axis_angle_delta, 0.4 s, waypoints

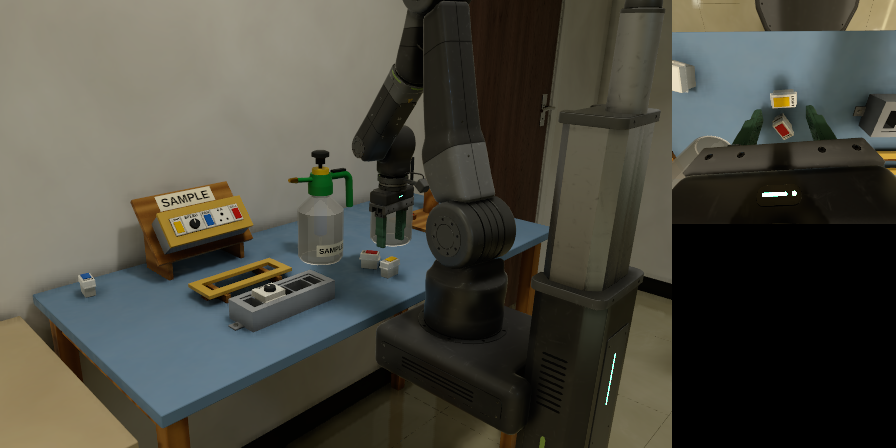R 349 -123 94, 0 0 -100, -9 100 0, 62. Base. Camera -470 839 548, 68 -66 -32, -69 -72 1

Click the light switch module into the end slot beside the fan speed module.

position: -0.1 0.1 -5.3; rotation: -0.07 0.09 -0.99 1.3
